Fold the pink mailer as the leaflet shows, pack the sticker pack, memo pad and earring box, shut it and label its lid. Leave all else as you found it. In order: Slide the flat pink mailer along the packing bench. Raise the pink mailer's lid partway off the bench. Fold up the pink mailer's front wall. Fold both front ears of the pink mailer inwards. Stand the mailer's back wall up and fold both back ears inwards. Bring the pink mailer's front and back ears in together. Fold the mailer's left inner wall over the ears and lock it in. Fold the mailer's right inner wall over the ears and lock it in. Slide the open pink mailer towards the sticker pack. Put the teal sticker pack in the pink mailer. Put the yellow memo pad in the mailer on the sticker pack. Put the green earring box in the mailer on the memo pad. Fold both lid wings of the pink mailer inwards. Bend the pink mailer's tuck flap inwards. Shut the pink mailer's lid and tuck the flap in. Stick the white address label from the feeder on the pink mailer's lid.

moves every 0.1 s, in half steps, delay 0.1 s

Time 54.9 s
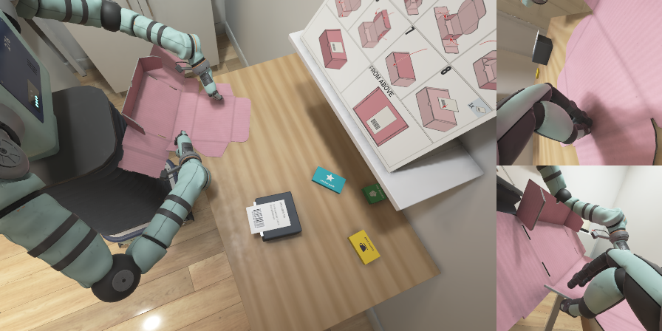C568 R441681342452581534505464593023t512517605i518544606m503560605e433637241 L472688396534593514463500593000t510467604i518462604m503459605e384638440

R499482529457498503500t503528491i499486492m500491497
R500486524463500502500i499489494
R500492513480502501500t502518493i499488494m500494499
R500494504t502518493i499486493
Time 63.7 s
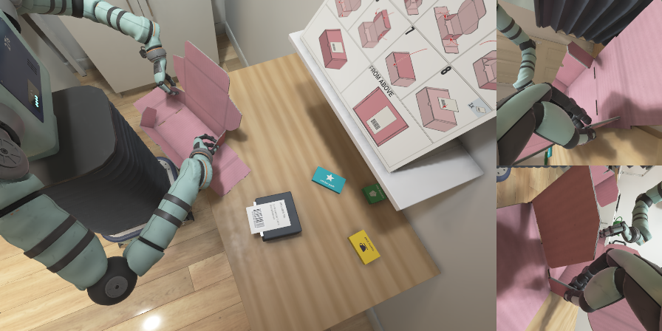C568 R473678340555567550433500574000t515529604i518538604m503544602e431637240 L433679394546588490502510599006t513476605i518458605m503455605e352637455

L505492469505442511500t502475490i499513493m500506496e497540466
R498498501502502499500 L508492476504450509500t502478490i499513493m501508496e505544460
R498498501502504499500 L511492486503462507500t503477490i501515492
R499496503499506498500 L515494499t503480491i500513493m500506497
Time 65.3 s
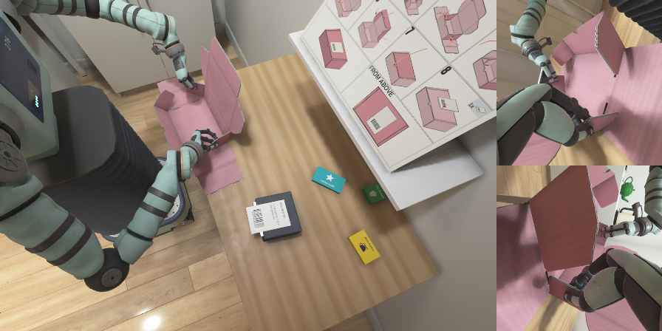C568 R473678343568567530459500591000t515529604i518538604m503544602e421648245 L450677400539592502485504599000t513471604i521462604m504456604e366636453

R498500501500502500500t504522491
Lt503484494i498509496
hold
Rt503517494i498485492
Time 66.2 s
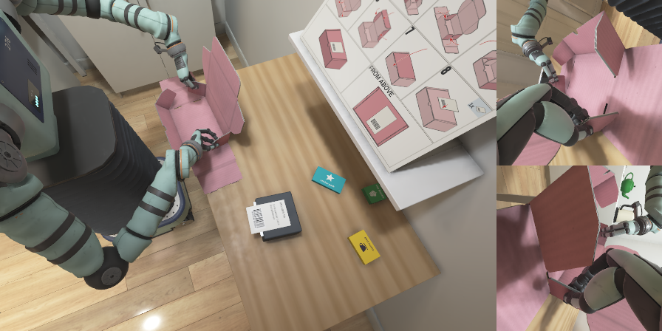C568 R473678343568567529461500592003t513526604i517538604m503545602e420650246 L451677401539592502486504599000t513470604i520461604m504456604e367636453

Rt501497499i500510502m500506501
Rt500497500i500515501m500506502
Ri501514501m500504502
Ri501511500m500502502
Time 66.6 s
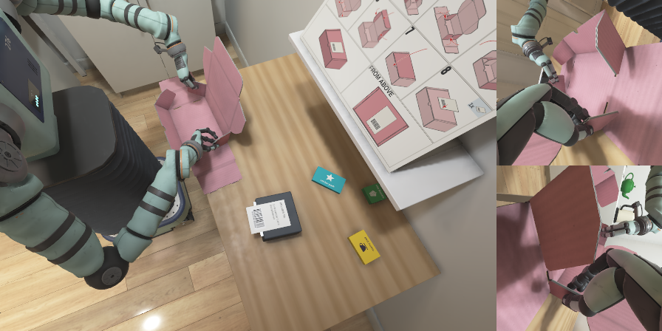C568 R473679343568567529460500592013t514522604i517544606m503551603e420650246 L451677401539592502486504599000t513470604i520461604m504456604e367636453

Rt499500500i500505499
R497496499497498508500m500501501 Lt504484493m500503498
R499494498493496517500t499501500
R502492499489496523500t500502500
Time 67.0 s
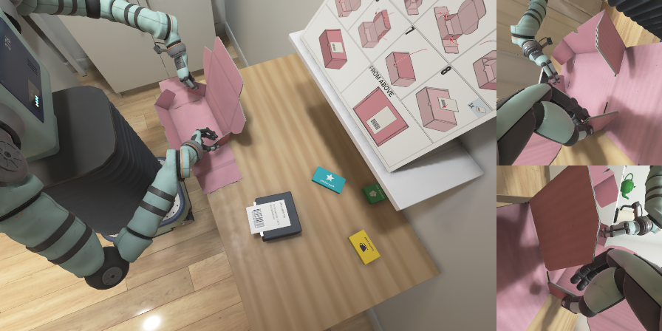C568 R473678343566569529460500592020t513521604i517554605m503553605e421649246 L451677401539592502486504599000t513470604i520461604m504456604e367636453

R502490499486494531500t500502500
R500490500483492535500t500502500
R501488502483494535500t500502500
R503488501483494535500t500502500 Li496510495m500503499
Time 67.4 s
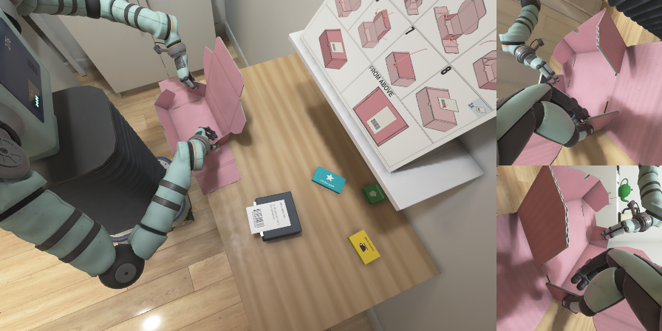C568 R473678343548584524456500590020t513521605i517554605m503553605e433641247 L451677401539592502486504599000t514471604i520461604m504456604e367636453

R502490499485494534500i500499501m500498501
R500492500492496520500t500501500i500497501m500496501
Ri500496500m500495500
Ri500494500m500494500
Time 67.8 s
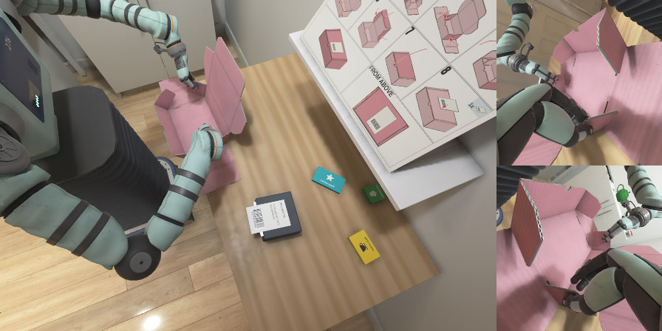C568 R473677343528595516453499588018t513522605i517553606m503552606e443635251 L451677401539592502486504599000t513470603i518461604m504456604e367635453

R497498499500500500500i500494500m500494500
Ri500494500m500494500
Ri500493500m500495500
Rt501508498i500496498m500498498
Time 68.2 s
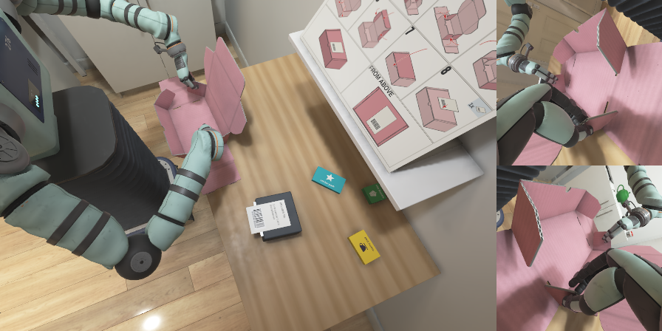C568 R473677343527595516452499588011t512522605i517547606m503545606e443635251 L451677401539592502486504599000t513470603i518461604m504456604e367636453

Rt502517495i500492496m501497497
Rt503525491i499488493m501495496
Rt502523490i499489493m501494496
Rt502521491i499488494m500492496
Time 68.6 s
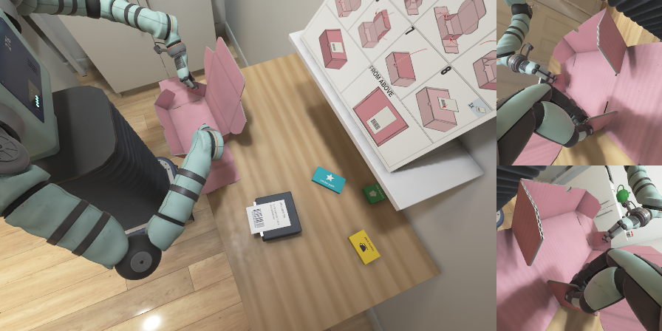C568 R473677343527595516452499588000t513530603i518540603m504542604e443635251 L451677401539592502486504599000t513470603i518461604m504456604e367636453

Rt502521491i498488494
hold
hold
hold
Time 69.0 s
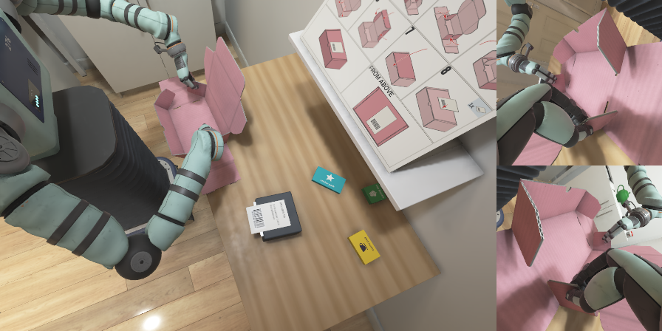C568 R473677343527595516452499588000t513530603i518540603m503542604e443635251 L451677401539592502486504599000t513470603i518461604m504456604e367636453

R496496502500504500500 L499498498
R493498508498516501500 L497500490503490501500
R487500515496530502500 L496500482505480502500t505484494i499511494m500502499
R486502518496538500500 L496502478504476500500t506481493i499512493m500503499
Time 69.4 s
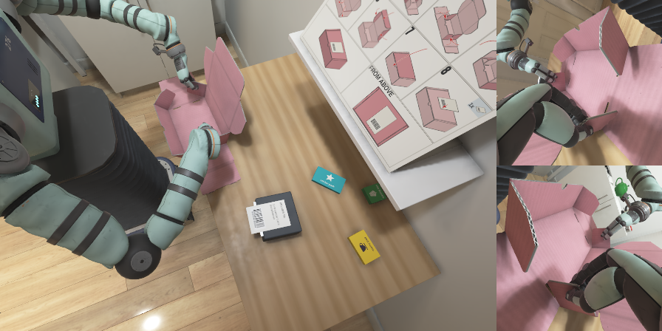C568 R472677344528595512460500592000t513530603i518540603m503541604e443635252 L451677400538592505481503598000t513471603i517461604m504457604e367636452

R487502519497538499500 L499502479504474500500t506478491i499514492
R488502521503538496500 L505502478501462502500t506476489i499515491m500503498
R489502523505538493500e467546523 L509504478497448504500e500544458
R489504523507538492500 L512506479498442505500e501552446
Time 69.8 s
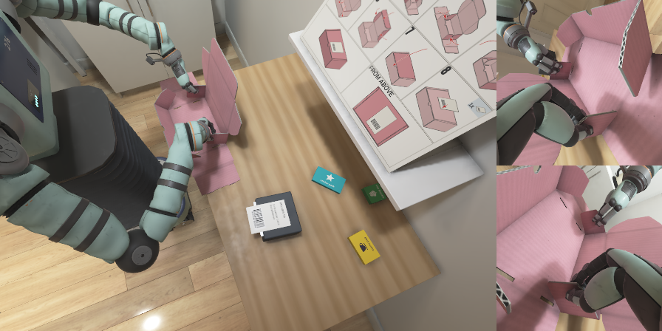C568 R470678349532595503489500599000t513530603i518540604m503541604e440640254 L451678395535592516457501590000t513470603i517461604m504457604e367639449

R492504524507538492500i498487493 L513506481497444504500m500503499
R494502525512536492500 L515506484495450494500
R496502524517534490500 L515506489495456485500
R498502523517532490500 L515506489493460481500
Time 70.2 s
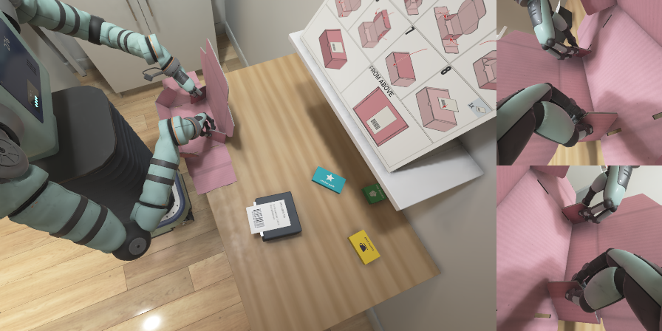C568 R469679354538592501517492598000t514531603i518541604m503540603e430651261 L454678392528593525425505566000t513469603i518460604m504457604e366650438

R500500524517530490500 L515506489494462478500
R504500522516530488500i498485492 L515504490494466478500t505479491i498518490
R506500522516530488500 L514504491494468478500
R508498521516530488500 L514504493497468479500
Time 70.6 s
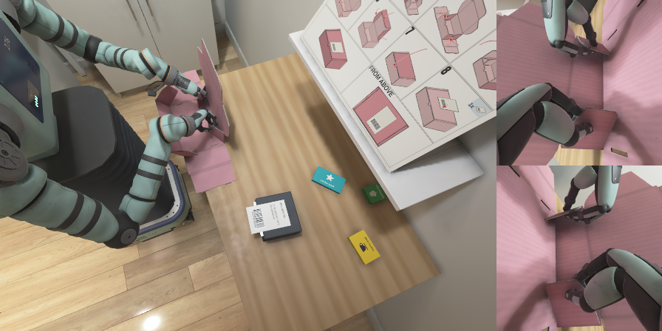C568 R470680358546589502538478590000t514531603i518541604m503540603e418660268 L458679390534589529412520543000t514468603i518459605m504457604e362659425

R507498519515526489500 L514502493498472481500
R502498514510516493500 L508502494498484487500i498520488m500502499
L504502494
hold
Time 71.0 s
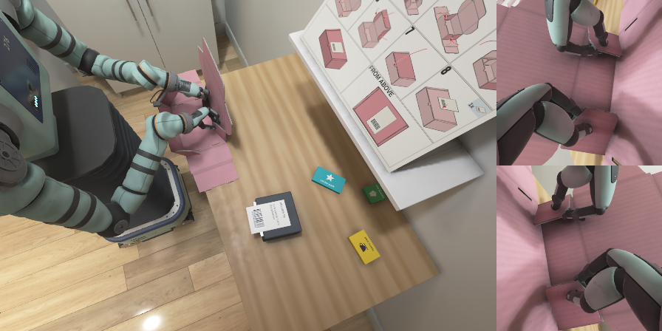C568 R472680361552585501551468580000t511531603i517541604m503541604e409664275 L461679390538586534409530528000t513469603i517459604m504458604e359663414

L501502493497500499500
R495496504499494503500 L499502494498504501500
R489496492488476508500 L488500499504524513500
R482494476477456511500 L477500507508544525500
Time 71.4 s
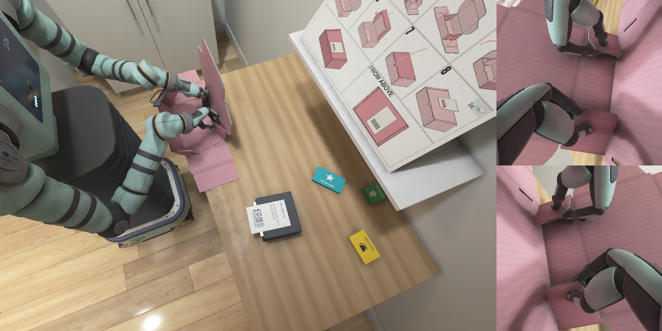C568 R472680360551586502548470582000t512531603i517541604m503541604e409664275 L460679389538586533409528531000t513469603i517459604m504458604e359663414

R482494467471446514500 L472498511509554529500
R483494464471442514500 L470498517510556526500
R490496460478436510500 L474500519508560521500
R497496457484432508500 L477502522505562515500
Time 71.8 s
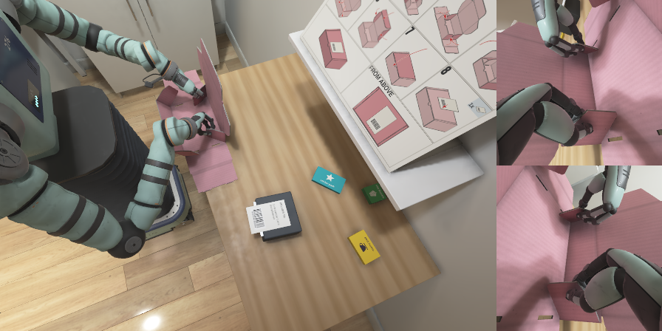C568 R468680353542591503512491599000t513531603i517541604m503541604e425654262 L454679392533591526426508567000t514469603i518459604m504457604e363654433

R502496457487430506500 L479502526504562513500
R505496460490436507500t502515494i500489494m501495497 L479500526503558512500
R505494473494462505500t501505498i500496498m501498499 L488498517502536508500
Rt500499500i500501500m500501500 L495498507
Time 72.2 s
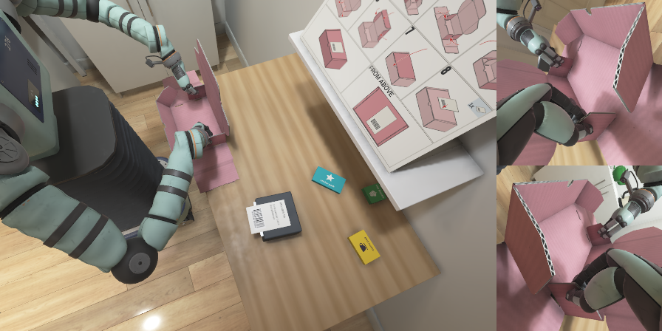C568 R468680345535593513466500594000t512530603i516540604m503541604e441635250 L450679396535593515460500592000t513469603i518460604m504457604e367638451

Ri500502500m500501500
R499498498500498500500t500499500i500503500m499502500 L496500500500502500500
R499498498t500499500i500503500m499503500 L498500501
Rt500495500i500508501m499508500
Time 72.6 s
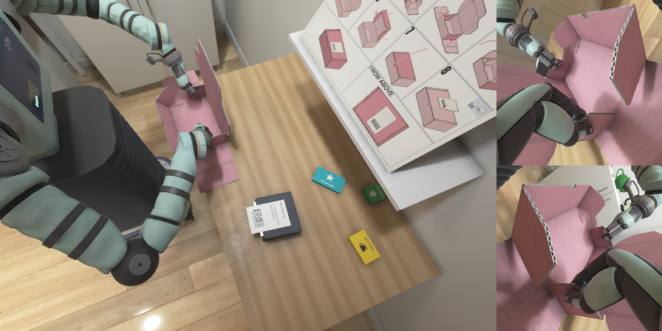C568 R468680345534593514463500593003t512528603i516543604m502543604e443633249 L450679397534593514463500593000t513469603i518460604m504457604e368635452

Rt500489501i501514502m500515501
Rt500489501i501515501m500515501
Rt500493501m501511501
Rt500498500
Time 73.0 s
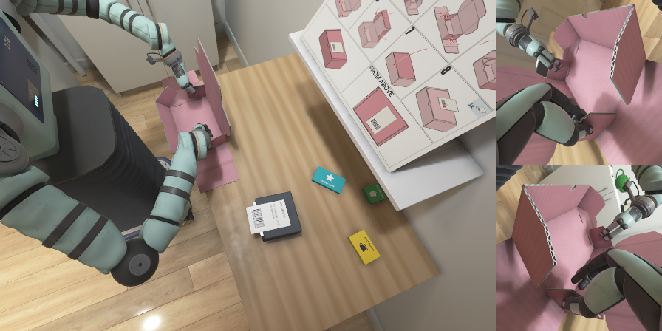C568 R468680345534593514463500593026t512518604i517557605m502557605e443633249 L450679397534593514463500593000t514469603i518460604m504457604e368635452

Rm501502500
Rm501501500
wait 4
R498494501
R497474499
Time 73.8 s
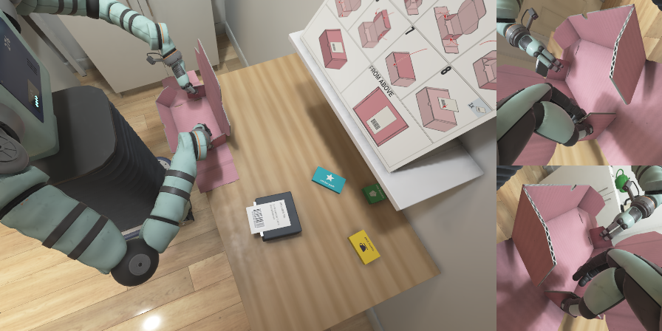C568 R468680345534593514463500593031t512517604i517560605m503561605e443633249 L450679397534593514463500593000t514469603i518460604m504457604e368635452

R493454495500502500500t500502500i501498500m500498500 Li498519489m500502500
R481450478504512505500t500505500i501496500m500496500
R469458457511524508500m500496500
R457480434519534511500t500504500i500496500m500496500e429500421
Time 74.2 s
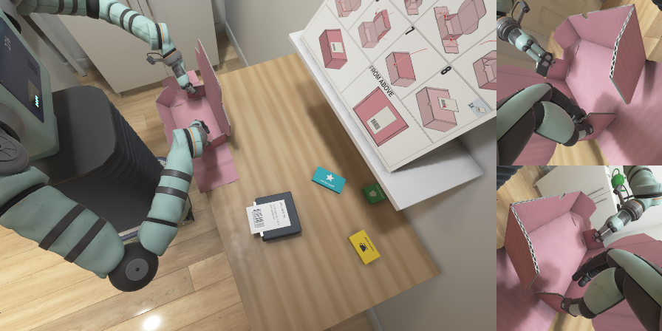C568 R466672343533593514467498594027t512519604i518558605m503559605e443629245 L450679397534593514463500593000t514469603i517460604m504457605e368635452

R449502420522544514500t500504500i500496500m500496500
R447514417523546516500i500496500m500496500
R450520424522544514500t500503500i500497500m500496500
R464534448515530508500t500501500i500499500m500499500
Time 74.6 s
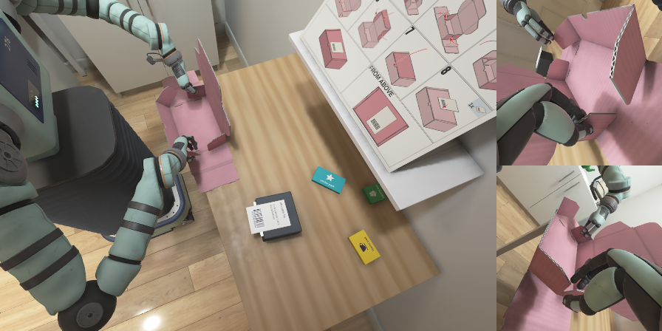C568 R456671327529594519498481598018t512524604i518554605m503554605e423629227 L450679397534593514463500593000t514469603i517460604m504457605e368635452

R482542477507518505500t501508498i499495498m500498499 L498500501
R500526513503518505500t502516494i499490496m500496498
R510500544500524509500t502518493i499489496m500495498
R512486558501534515500t501511496i500493498
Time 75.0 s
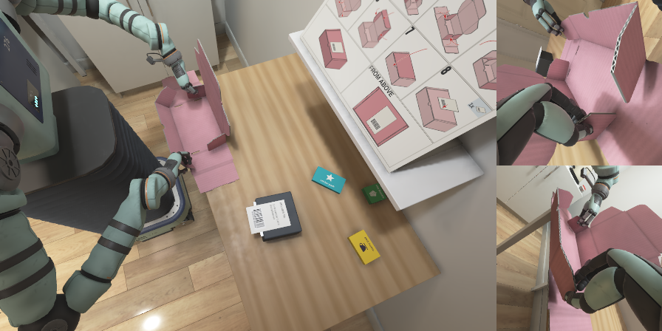C568 R452678322527594521518474595007t513531603i517549604m503551604e407635224 L450679397534593514463500593000t514469603i517460604m504457605e368635452

R508482567500544518500t500506498
R493488570500548518500e465598621
R479494568499548516500t503505499i500497500m500496499e449584629
R470498559497550517500t505503500i500500501m500496499
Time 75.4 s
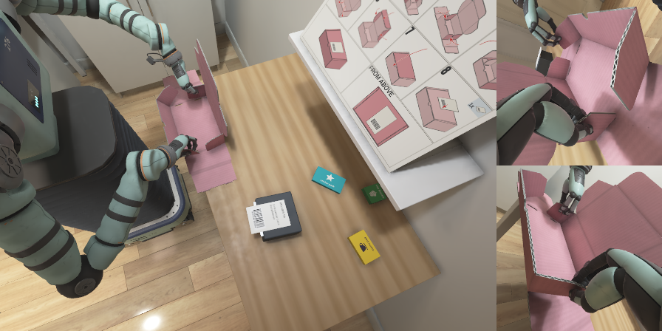C568 R453676335520597514549478584002t510534601i517544602m503552604e403655245 L450679397534593514463500593000t514469603i517460604m504457605e368636452

R468502549497554517500t508502500i500503501
R466506536495548513500t503502500i500502501m500496499e438526598
R470504521495536509500t504499501i500502501m500499500e456512565
R496488500500504500500t505497502i500505502m500502501
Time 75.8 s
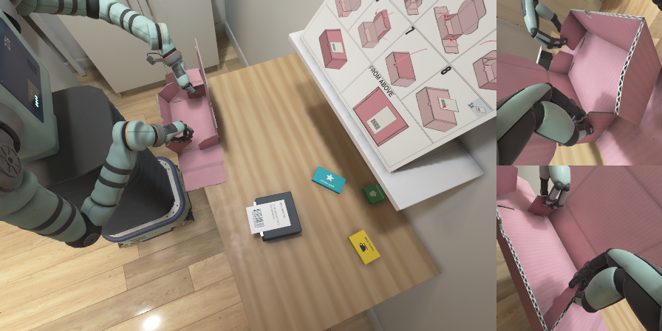C568 R447677345511599506579487561000t508534602i518544603m503548604e389666270 L450679397534593514463500593000t514469603i517460604m504457605e368635452

R523466478503472492500i500503502m500501501
R535448461503472492500t505498501i500505501m500502501
R533442458501482493500t503498500m500502500 Lt503479491i498520488
R526458470497480488500t502495500i500506500m500505500
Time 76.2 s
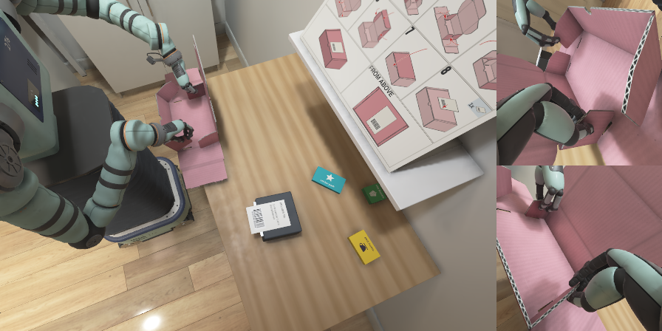C568 R450671342513599508573485567006t511530604i518548605m503550605e394665267 L450679397534593514463500593000t515469604i517460604m504458604e368635452

R517476485490474480500t501489501i500512501m500511501
R511494495487466473500t500485501i500515501m500514501 Lt503482492i498518489m500500499
R507504501488460470500i500512500m500511500 Lt504480491i498519488
R506510504487458468500t500492500 Lt504479491m500501499
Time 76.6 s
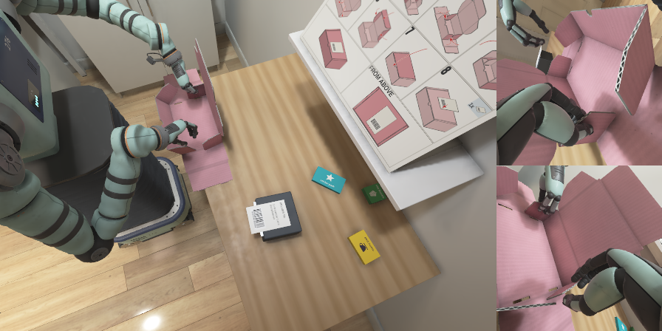C568 R455665338526596506555480581026t513521604i518559606m503559606e403661258 L450679397534593514463500593000t514470604i517460604m504457605e368635452

R508510503487456468500 Lt503481492i498517489m500500501
R506508504487456468500 Lt504480491i498518489m500501500
R506510504487458468500 Lt503482493i498517490m499500500
R506510504487456468500 Lt504480491i498519489m500501499
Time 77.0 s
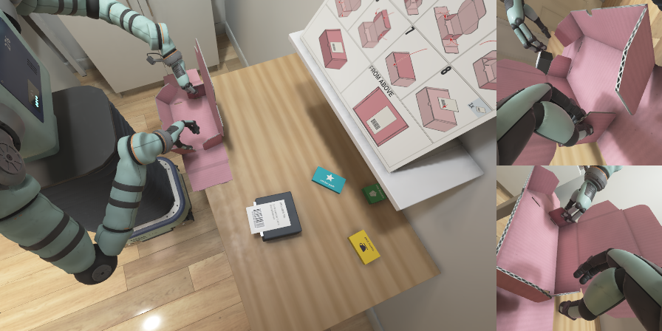C568 R457667339547588508520480596040t512513604i518566605m503565605e411654247 L450679397534593514463500593000t514470604i517460604m504457605e368635452

R508508503487456468500 Lt504479491i498519488
R508508503487456468500
R508512503487458468500
R507522501490466474500
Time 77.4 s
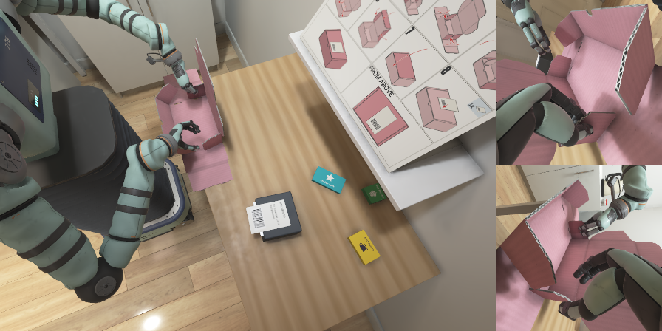C568 R460669340563576518483490598040t512513604i518566605m503565605e421644239 L450679397534593514463500593000t514470604i517460604m504457604e368635452

R504528500491474482500
R500516500496486491500
R497504499
hold
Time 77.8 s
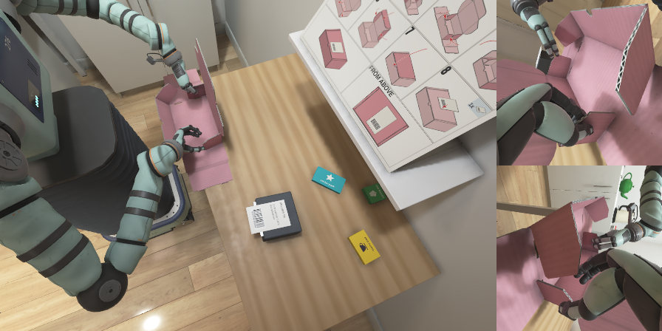C568 R461674341569567527463500593040t512513604i518566605m503565605e426639237 L450679397534593514463500593000t514470604i517460604m504457604e368635452

R500498500500500500500
hold
R496498500
R482508500500504500500 L500496500
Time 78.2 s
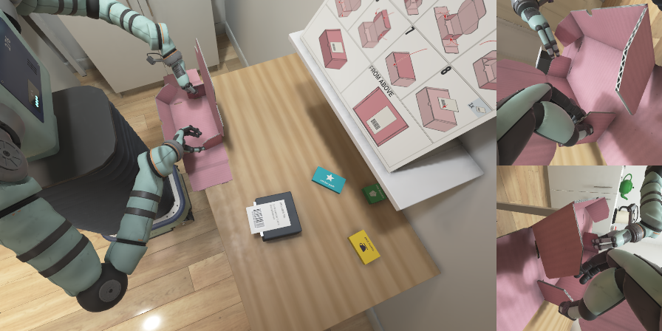C568 R461674341569567527463500593040t512513604i518566605m503565605e426639237 L450679397534593514463500593000t514470604i517460604m504457604e368635452

R472520498500506500500
R474524497500506500500 L503494501
R486524498
R499520503 Lt502485495i499515492m500498501
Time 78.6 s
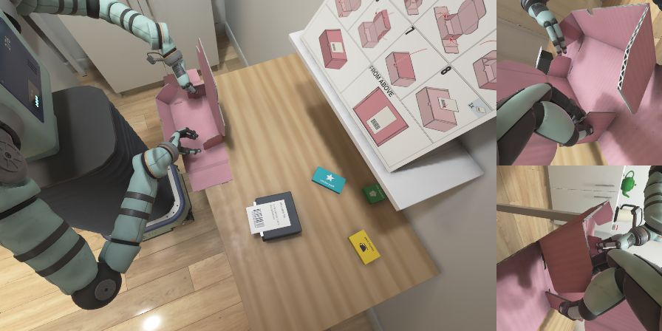C568 R457678340570567525466500594040t512513604i518566605m503565605e420643237 L451679397534593514463500593000t514470604i517460604m504457604e368635452

R509514505 Lt502486495i499514492
R516508506 Lt502485495i499515492m500503498
R521504508 L500498500t503482493i499516491m500505497
R522506509 Lt504479491i499518489m500506496
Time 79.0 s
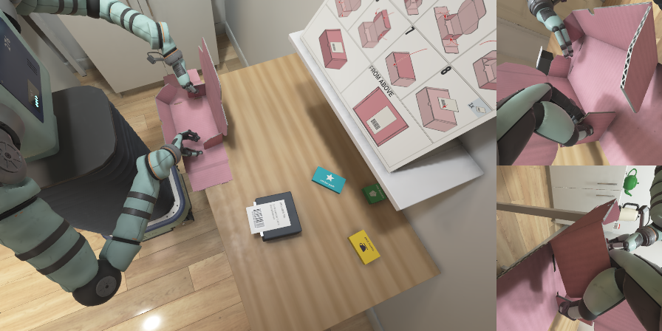C568 R459682341570567525467500594040t512513604i518566605m503565605e420645239 L451679397534593514463500593000t513470604i517460604m504456605e368635452

R522506509 Lt504478490
R521510508
R523512507 Lm501503498
R523514507
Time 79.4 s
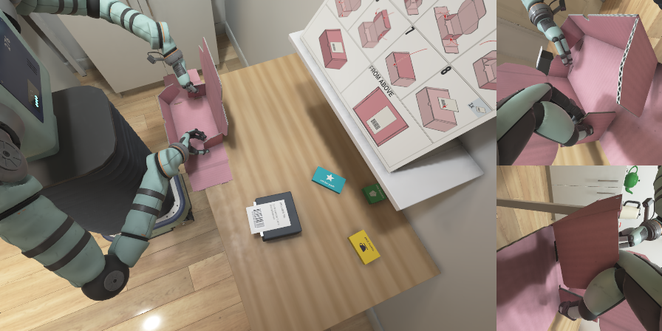C568 R464684343569568525467500594040t512513604i518566605m503565605e424644242 L451679397534593514463500593000t513470604i517461604m503458603e368635452

R521516508
R512510503
hold
hold
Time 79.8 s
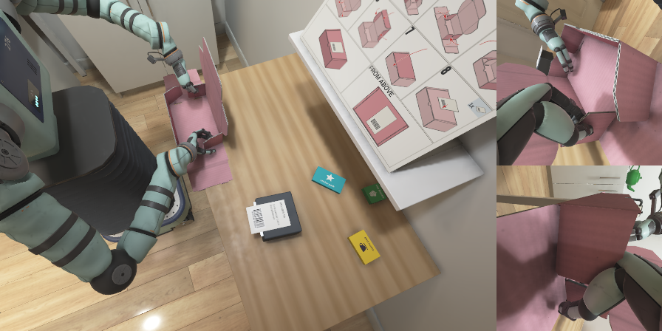C568 R469687345569568524467500594040t513513604i518566605m503565605e428644244 L451679397534593514463500593000t513470604i517461604m504458603e368635452

R497500499t500501500i500497500m500497500
Ri500495500m500495500
hold
Ri500495500m500495500
Ri500495500m500495500
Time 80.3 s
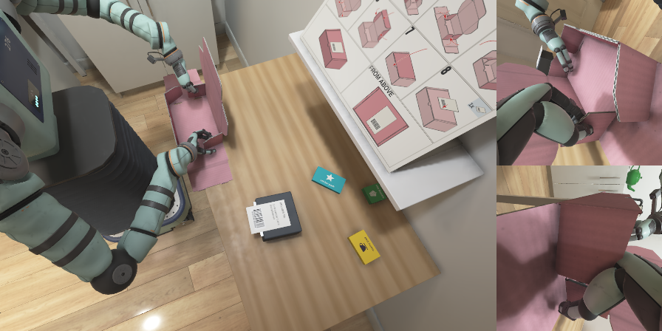C568 R469687345569568524467500594036t513513604i518562605m503561605e428644244 L451679397534593514463500593000t513470604i517461604m504458603e368635452

Rm500495500
Ri500495500m500495500
Ri500495500m500495500
Ri500495500m500495500
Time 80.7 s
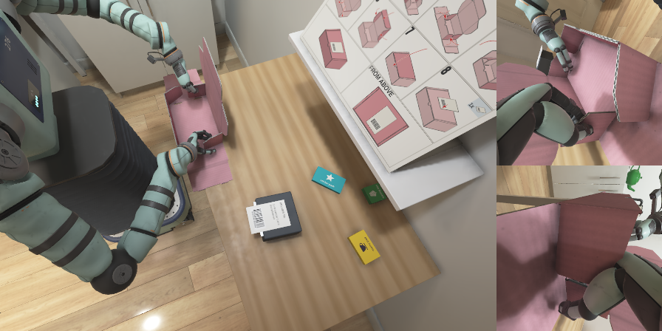C568 R469687345569568524467500594030t513513604i518557605m503556605e428644244 L451679397534593514463500593000t513470604i517461604m504458603e368635452

Ri500495500m500495500
Ri500495500m500495500
Ri500495500m500495500
Ri500495500m500495500
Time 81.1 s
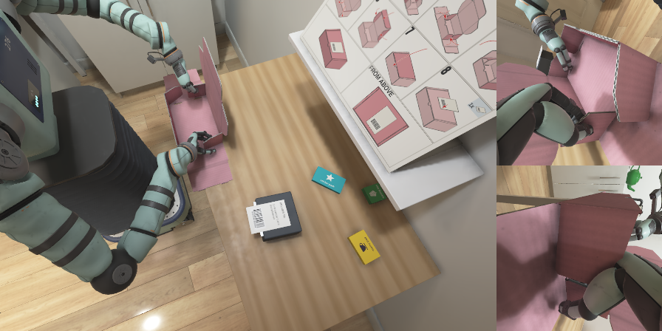C568 R469687345569568524467500594024t513514604i518550605m503550605e428644244 L451679397534593514463500593000t513470604i517461604m504458603e368635452

Ri500495500m500495500
Ri500495500m500495500
Rt500506499i500498499m500499499
Rt501515498i499494497m500498498
